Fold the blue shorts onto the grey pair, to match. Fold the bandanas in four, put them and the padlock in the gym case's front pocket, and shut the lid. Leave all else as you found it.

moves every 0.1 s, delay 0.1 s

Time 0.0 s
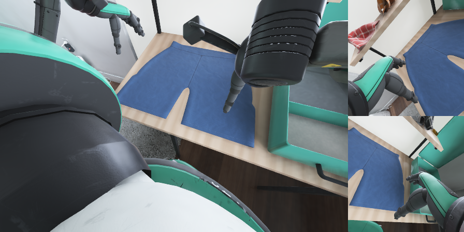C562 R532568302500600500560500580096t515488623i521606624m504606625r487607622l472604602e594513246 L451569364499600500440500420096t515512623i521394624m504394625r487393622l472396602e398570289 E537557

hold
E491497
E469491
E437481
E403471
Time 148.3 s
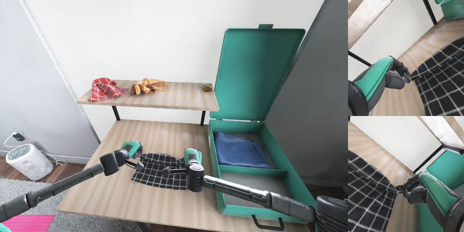C539 R515646340503595530508470595000t515550620i523558626m505552623r487551622l472553610e585586264 L449646353503595530477530407000t515451620i521441625m504446623r487447622l472444609e387580256 E506537

R495515476504501500500 L495516478504501499500
R495513480503500500500 L496512482504500500500
R496510485503500500500 L497510486503500500500
R498506491 L498506491
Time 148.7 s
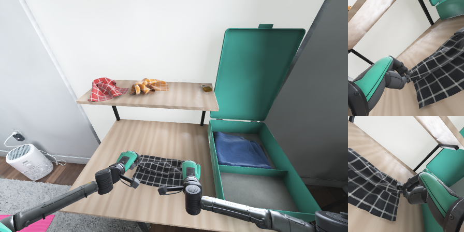C539 R513652331504593536509464593000t515550620i523558626m505552623r487551622l472553610e584591259 L447652344504593536476536410000t515451620i521441625m504446623r487447622l472444609e386581248 E506537

R499504495 L499503496
hold
hold
L500500500
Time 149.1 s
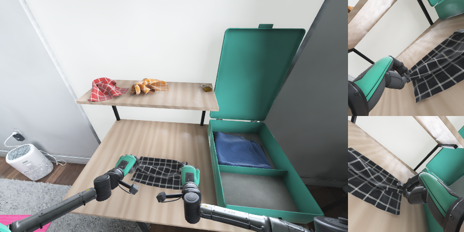C539 R512654328504593537509462592000t515550620i523558626m505552623r487551622l472553610e584592258 L446654342504593537476537410000t515451620i521441625m504446623r487447622l472444609e386582245 E506537

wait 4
R501500500
hold
hold
hold
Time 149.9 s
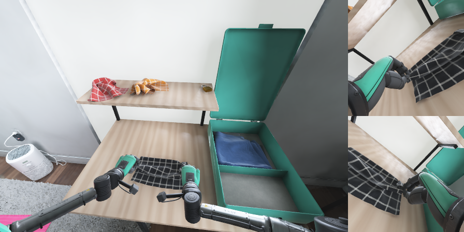C539 R512654328504593537509462592000t515550620i523558626m505552623r487551622l472553610e584592258 L446654342504593537476537410000t515451620i521441625m504446623r487447622l472444609e386582245 E506537

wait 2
R501500499 L499500498501500500500
R502501498501500500500 L499501497
R503502496 L499502496501500500500
R503503495501500499500 L498503495501500500500
R503503495 L498503494502500500500
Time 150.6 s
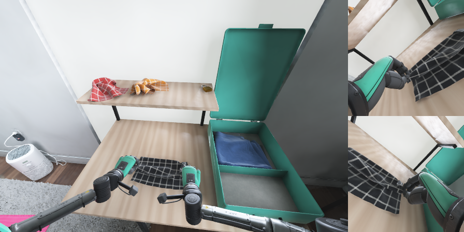C539 R513654327504592538509462592000t515550620i523558626m505552623r487551622l472553610e584592257 L446654341504592538476538411000t515451620i521441625m504446623r487447622l472444609e386583244 E506537

R503503495501501500500 L498503495
R502503495501501500500 L498503495501500500500
R502503495501500500500e501499500 L498503495501501500500
R502503496 L498504495
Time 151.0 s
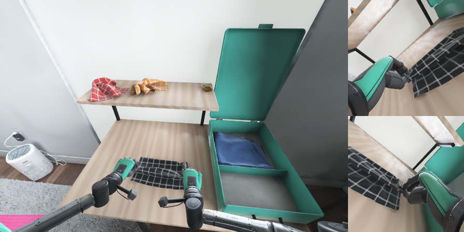C539 R514655325505592539509460591000t515550620i523558626m505552623r487551622l472553610e585592255 L445655339504592540476540411000t515451620i521441625m504446623r487447622l472444609e386583241 E506537

R502503497502500500500 L499504496501500500500
R502505496 L499504495
R501504496 L499503496502500500500
R501504497501500499500 L498504496
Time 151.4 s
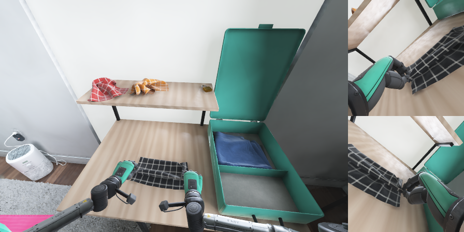C539 R515657324505591541509459591000t515551620i523558626m505552623r487551622l472553610e585593255 L445657337505591541476541412000t515451620i521441625m504446623r487447622l472444609e387584238 E506537

R501504496 L498505496
R501504496501500500500 L499504496501499500500
R501504497 L499504496l500501500
R501505497501500500500 L499504496501500500500
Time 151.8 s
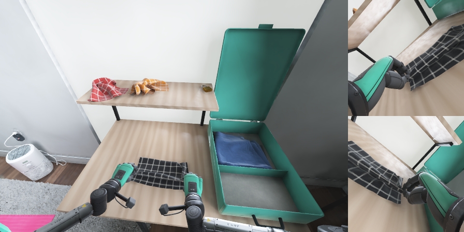C539 R515659322505591542508457590000t515551620i523558626m505552623r487551622l472553610e585593254 L444659335505590543476542413000t515451620i521441625m504446623r487447622l472444609e389586235 E506537

R500504496 L499504496
R500504497 L499504497501500500500
R500502498501500500500
R501501499 L499501499
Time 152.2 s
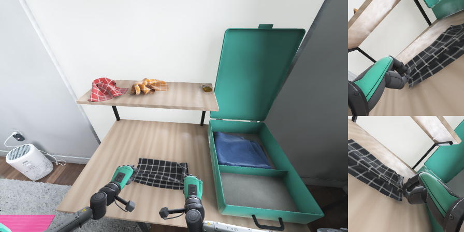C539 R515661321505590543508457590000t515551620i523558626m505552623r487551622l472553610e584594253 L444661334505590544476543413000t515451620i521441625m504446623r487447622l472445609e390587233 E506537

hold
R501500500
L499500500
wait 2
L500500500
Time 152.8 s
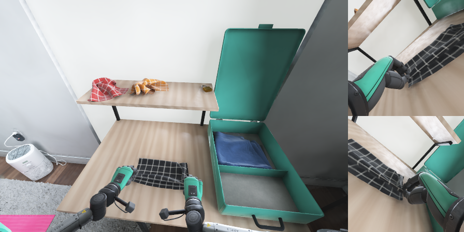C539 R515661321505590544508456589000t515551620i523558626m505552623r487551622l472553610e584594253 L444661333505590544476544413000t515451620i521441625m504446624r487447622l472445609e390587232 E506537

Li499515495
R500500499t502513494i497485495m500497499 Lt502489495i499512496m500502499
Rt501501499i497491497m500501500r500503500l500503500 L499499499t502492497i499510497m500501500
R500499498t500487503i498499499m499506501r500507500l500505500 L499499498t501495498i499508497l500499500e497498501
R500499498t500487504i499498500m499503502r500505500 L500499497t501503501i500505499m501499500r500498500l500497500e497498501
R500499497t500481504i499503499m499509502r500508500l501506500 L500500497t500514503i500499500m500494501r500492500l499492500
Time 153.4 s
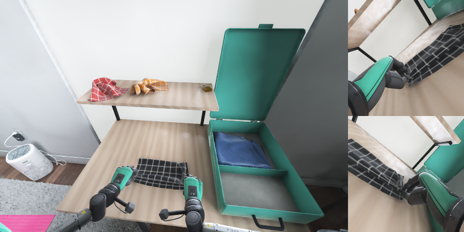C539 R515661320505590544508456589000t515544622i521557625m504556624r487556622l472557609e584594253 L443661333505590544476544413000t515452621i521441625m504445624r487447622l472445609e390587232 E506537

R499499497t500493502i500502500m500502501r500502500l500503500 L500499497t500512503i500501500m500497501r500495500l500495500
R499499497t500493500i500507500m500506500r500506500l500506500 L500499498t500516503i500494500m500492501r500492500l500493500
R499499497t500501500i500501500m501500500r500501500l500502500 L500499497t500505501i500498500m500498500r500499500l501498500
R500499497t500495500i500505500m500505500r500506500l500507500 L500499497t500507500i500494500m500494500r500494500l501494500
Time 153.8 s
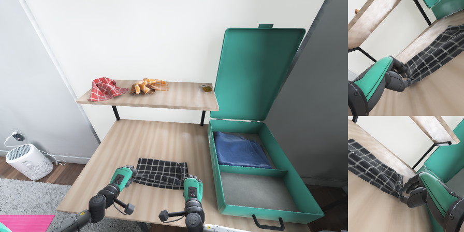C539 R514660319505590544508456589015t515532625i521561625m504561625r487562622l473563610e584594252 L443661332505590544476544413013t515467624i521439625m504439625r487439622l472437609e389586231 E506537

R500499497t500499500i500501500m500501500r500501500l500501500 L500498497499500500500t500501500i500499500m500499500r500499500l500499500
R500496497499500500500t500494500i500506500m500506500r500505500l500506500 L499496497t500506500i500494500m500494500r500494500l500494500
R501492497497500500500t500499500i500502500m500501500r500501500l500501500 L498493497498500500500t500501500i500499500m500499500r500499500l500499500
R502487498496499500500t500495500i500505500m500505500r500505500l500505500 L496488498496500500500t500506500i500494500m500494500r500494500l500493500
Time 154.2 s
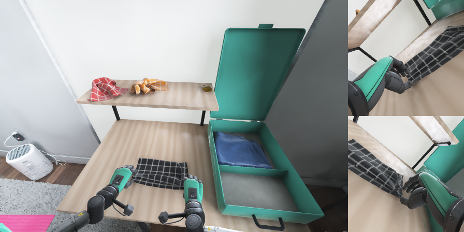C539 R514659318505590543508457590022t515528625i521565625m504565625r487566622l473568610e585594252 L443659330505590543476543413022t515472624i521434625m504434625r487434622l472432609e388585231 E506537

R503483499495498500500t500499500i500502500m500502500r500502500l500501500e511490505 L495483499495500500500t500501500i500499500m500499500r500499500l500499500
R503480502495495499500t500495500i500505500m500505500r500505500l500506500e514487507 L492480501494501501500t500506500i500494500m500494500r500494500l500494500
R502477505494492498500t500499500i500501500m500502500r500501500l500500499e516484509 L491478502494502501500t500501500i500499500m500499500r500499500l500499500
R501475509493489497500t500495500i500504500m500505500r500505500l500505500e517481510 L490475505493502502500t500506500i500494500m500494500r500494500l500494500
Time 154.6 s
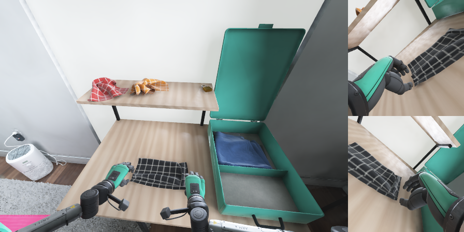C539 R516652317504593537503463593030t515525625i521570625m504569625r487570622l473572610e590591253 L441652330504593536475536410031t515476624i521430625m504430625r487430622l472428610e381577236 E506537

R500473512492486497500t501500500i500501500m500501500r500501500l500500499e517478513 L489474507493502502500t500501500i500499500m500499500r500499500l500499500
R500474513492484496500t501494500i500505500m500505500r500505500l500506500e516476514 L488473508493503502500t500506500i500495500m500495500r500494500l500494500
R500475513493484496500t500499500i501500500m500500499r501500500l500501500e514476514 L488475508493503501500t500501500i500499500m500499500r500499500l500499500
R500476512494487497500t500494500i500505500m500505500r500505500l500506500e511478512 L490477507494502501500t500504500i500496500m500496500r500496500l500496500
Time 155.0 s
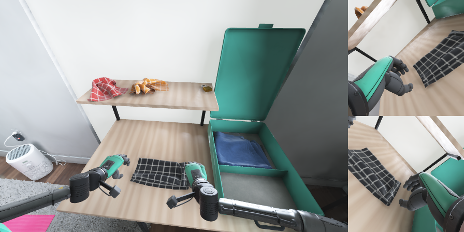C539 R516642322503596527483474595037t515521625i521573625m504573625r487574622l472575609e596582258 L436642332503596527471527408039t515480624i521426625m504426625r487425622l472423610e374563244 E506537

R500481509495489498500t500494500i500506500m500506500r500506500l500506500e508482510 L492482506495501501500
R500488506497492498500e505487507 L495488504497501501500
R500493503 L497493502498501500500
R501497501499499499500
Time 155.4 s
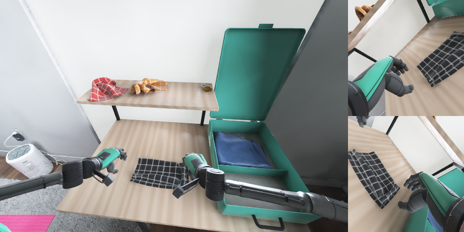C539 R515635325502598521469481593049t515515625i521579625m504579625r487579622l472581609e600575262 L433635334502598521469521407044t515483624i521423625m504423625r487423622l472421610e372553249 E506537

hold
R500500500500500500500
R500500500
Rm500499500
R500500500t500499500m500501500l500501500
R499501501500499500500m500499500l500501500
R496503503499496500500t500498500i500502500m500502500r500502500l500502500
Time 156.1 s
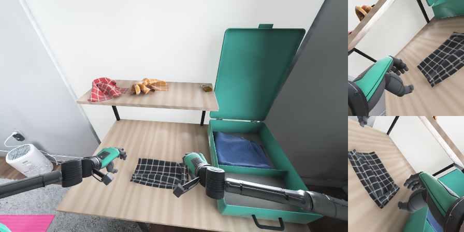C539 R515635325503598521468481593050t515515625i521579625m504579625r487580622l472582609e600574263 L433635334503598521469520407044t515483624i521423625m504423625r487423622l472421610e372552249 E506537

R492505505499493500500t500499500i500501500m500501500r500501500l500501500
R488506507498489499500t500496500i500504500m500505500r500504500l500503500
R486508509498486499500t500499500i500501500m500501500r500501500l500501500
R484510510498485499500t500494500i500506500m500505500r500506500l500505500
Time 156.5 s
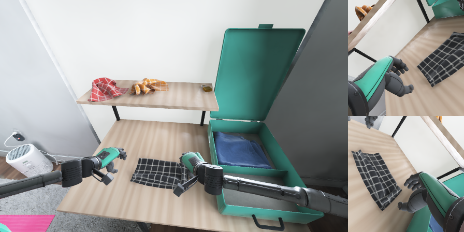C539 R512637327501598519459483590053t515513625i521581625m504581625r487581622l472584609e599573265 L433635334503598521469520407044t515483624i521423625m504423625r487423622l472421610e372552249 E506537

R483511511497484499500t500499500i500501500m500501500r500501500l500502500
R482511511497484499500t500494500i500506500m500506500r500506500l501502500
R482510511497484499500t500498500i500501500m500502500r500501500l500501500
R482511511497483499500t500493500i500507500m500507500r500507500l500506498
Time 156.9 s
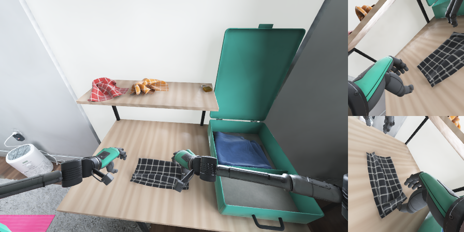C539 R505641332499599515440488579061t515509625i521585626m504585625r487586622l472587609e594571271 L433635334503598521469520407044t515483624i521423625m504423625r487423622l472421610e372552249 E506537

R483511512497483499500t500498500i500502500m500502500r500502500l500502500
R483511511497484499500t500493500i500507500m500506500r500507500l500506498e477481525
R483511511498484499500t500497500i500502500m500502500r500502500l500502499
R483511511498484498500t500492500i500507500m500507500r500507500l500506497
